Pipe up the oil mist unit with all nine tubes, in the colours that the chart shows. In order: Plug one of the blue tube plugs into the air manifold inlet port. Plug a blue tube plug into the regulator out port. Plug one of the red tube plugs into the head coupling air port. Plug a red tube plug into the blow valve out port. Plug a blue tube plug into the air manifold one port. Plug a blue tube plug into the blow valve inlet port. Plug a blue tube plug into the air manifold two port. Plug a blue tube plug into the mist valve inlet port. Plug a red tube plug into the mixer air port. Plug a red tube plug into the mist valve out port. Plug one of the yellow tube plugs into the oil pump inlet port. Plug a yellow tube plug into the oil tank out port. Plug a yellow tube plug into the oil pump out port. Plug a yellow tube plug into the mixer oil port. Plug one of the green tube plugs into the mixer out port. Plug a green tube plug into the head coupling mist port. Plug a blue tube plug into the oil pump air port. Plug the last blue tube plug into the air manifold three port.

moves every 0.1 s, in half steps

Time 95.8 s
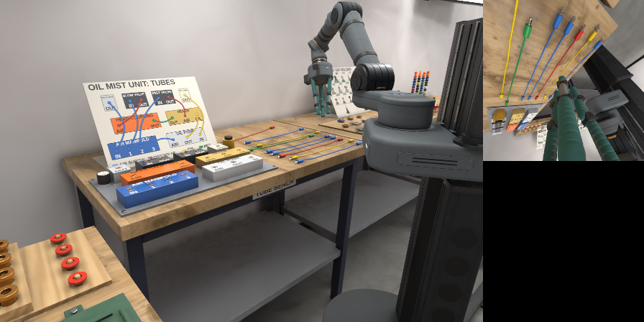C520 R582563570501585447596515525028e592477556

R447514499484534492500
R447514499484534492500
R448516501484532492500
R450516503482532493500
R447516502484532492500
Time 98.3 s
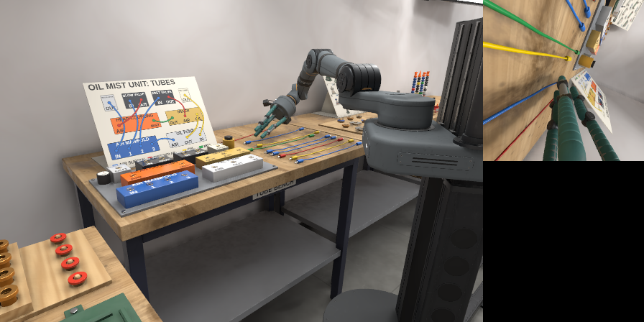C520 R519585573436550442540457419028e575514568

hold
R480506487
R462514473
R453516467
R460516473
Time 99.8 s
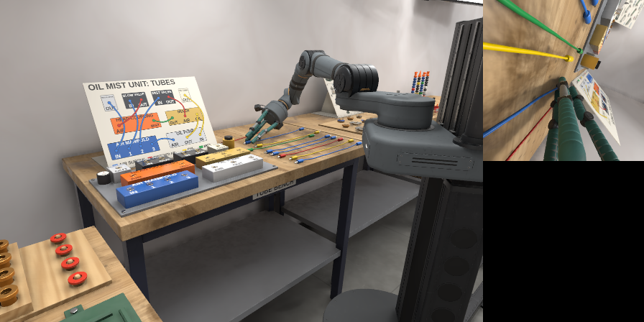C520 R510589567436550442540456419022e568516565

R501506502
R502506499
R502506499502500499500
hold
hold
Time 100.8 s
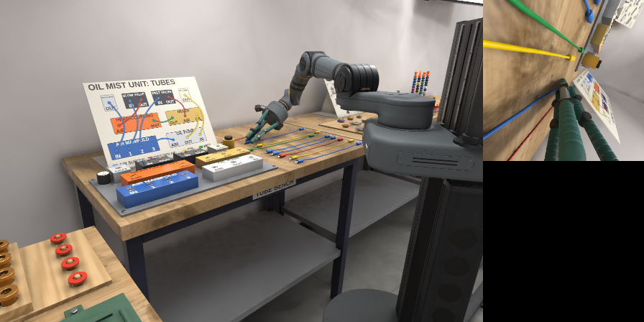C520 R510590567435549442540457419016e568516566

hold
hold
R503504498
hold
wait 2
R500488497
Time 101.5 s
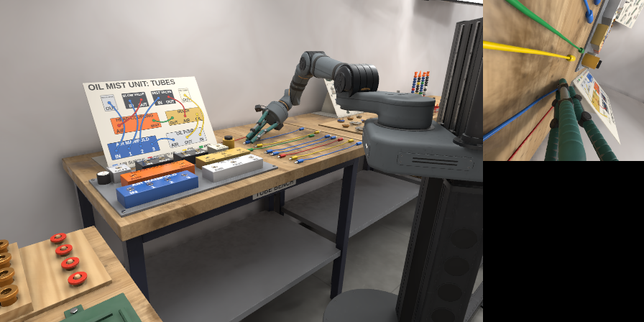C520 R510590567435549442539457419015e569516565

R499470496
R496444495
R496434495
R498454497
hold
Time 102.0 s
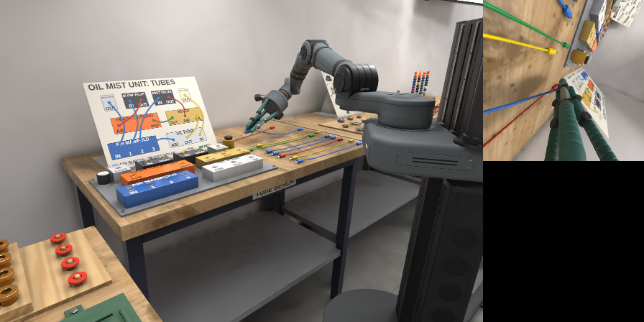C520 R509578566436550443539457419015e568506562

R497500500
hold
R500498500
hold
R502486499504500499500
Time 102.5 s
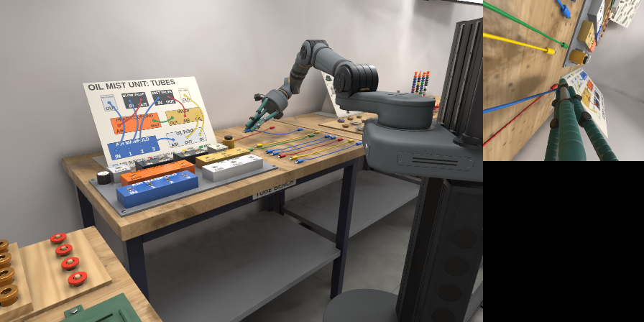C520 R509578566436550442539456419015e568506563

R504450495515498496500
R507414490524494492500
R509396486527492490500
R510394487527492490500
R510394490527494492500
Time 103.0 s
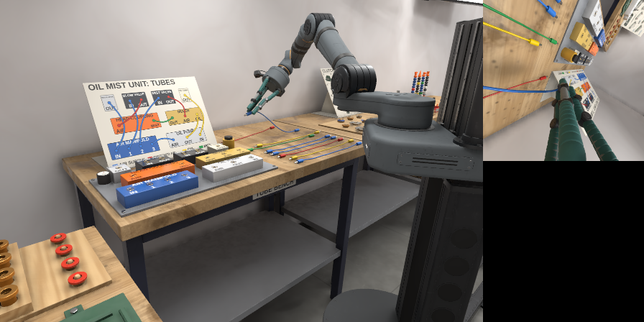C520 R511556564441565452540472413015e568483548

R509394488527494492500
R509392488526492491500
R509392488526492491500
R509392488527492492500
R510394483528492491500
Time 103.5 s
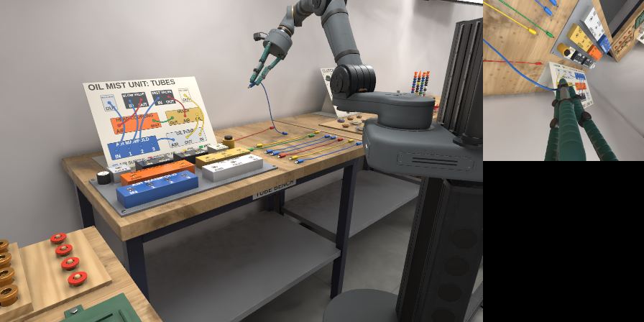C520 R513530561448578467542490410015e570466528

R511398472530492490500
R512408456530488490500
R517426435530484490500
R519448418530482490500
R520472403529480488500
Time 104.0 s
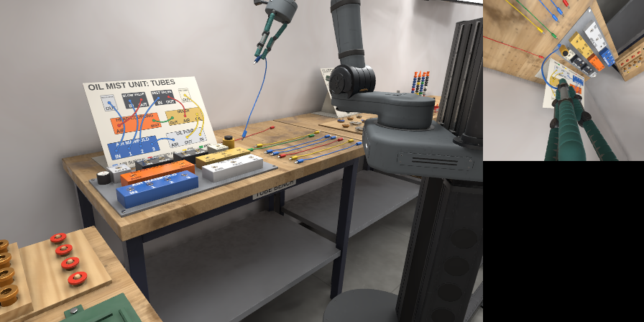C520 R517507550457589487551512415015e574457505

R521488394526480488500
R520500393524480489500
R519504401520480490500
R514504422516484491500
R510504440512488493500
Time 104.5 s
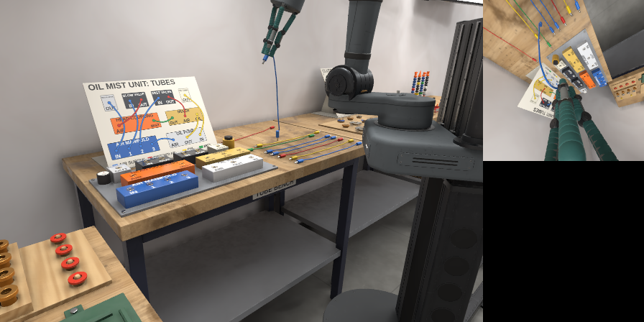C520 R523505521465594502567526430015e582455476

R509504448511488494500e512504446
R509504446511490494500e492502426
R510502440511490494500e482500409
R511502437514488495500e488500407
R511504437515488494500e503500413
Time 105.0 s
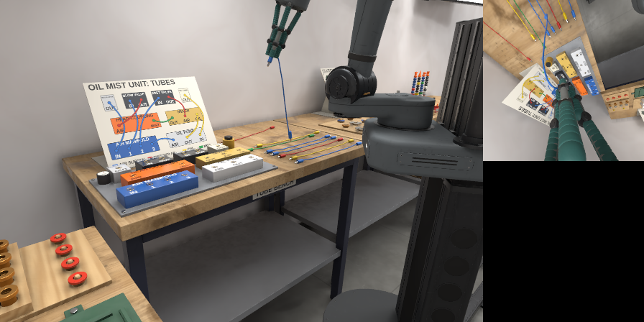C520 R525505506468594509574531441015e582456455

R515504426517486492500e520500410
R517504410520484493500e542498406
R521504397523482490500e564498412
R521504392524480489500e579500429
R517506392524478492500e583498451
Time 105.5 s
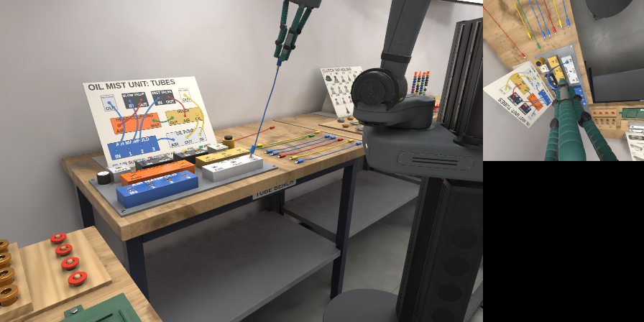C520 R530507482473594523585534459015e595456432

R511510392522476493500e577496473
R504516392521474492500e560494487
R497522395520470493500
R487530402515466494500
R479536411514464495500
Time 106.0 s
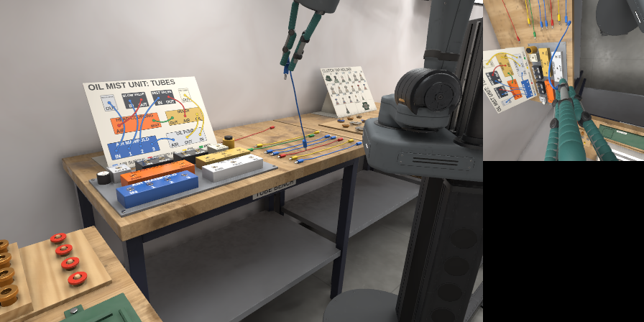C520 R530512454471589534593534489015e609455429

R470542423509464496500
R464546432508462497500
R460548440505462496500
R457550445503462498500
R455550449502462496500
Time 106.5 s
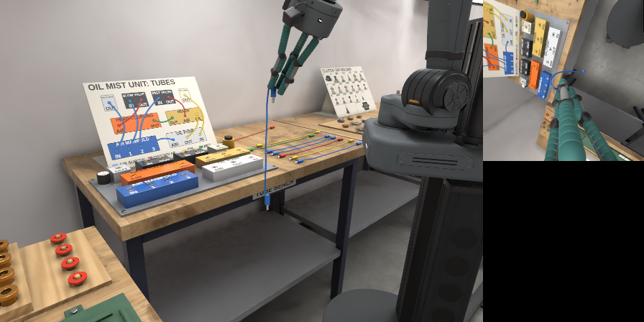C520 R520524436464588531593529524015e603455427

R455550449502460496500
R453550447503462498500
R453550447503462498500
R455550449503462498500
R453550453503460498500
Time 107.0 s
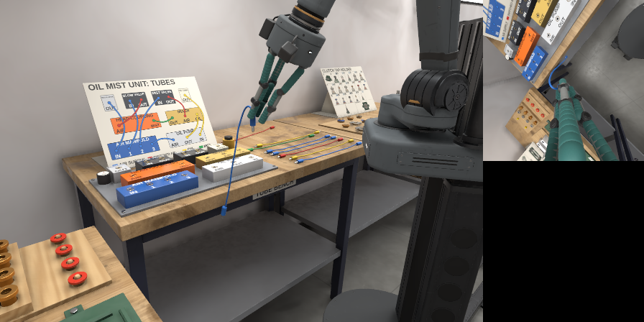C520 R507538422458588522580524556015e592456423

R449550455503460498500
R446550461503462498500
R444548472500466497500
R445542483500470497500
R445536496500474500500
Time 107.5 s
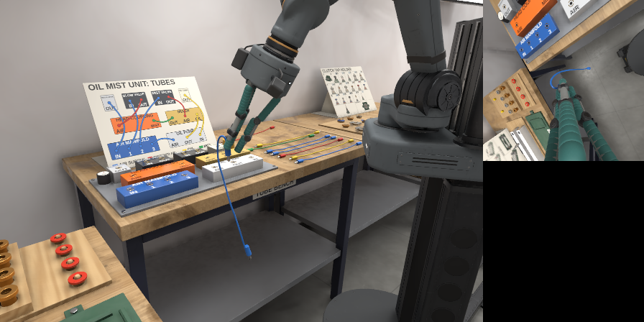C520 R494551413457589511558518579015e577460420

R446532505500476500500
R462522509500484500500
hold
hold
hold
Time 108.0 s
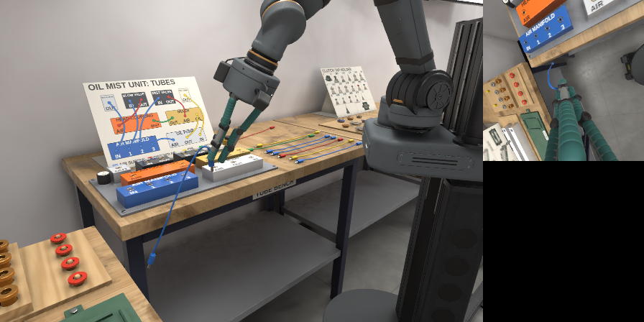C520 R486556413456589506548518586015e569462422

R498500501
hold
hold
R478510511500492500500
R456522521502486499500
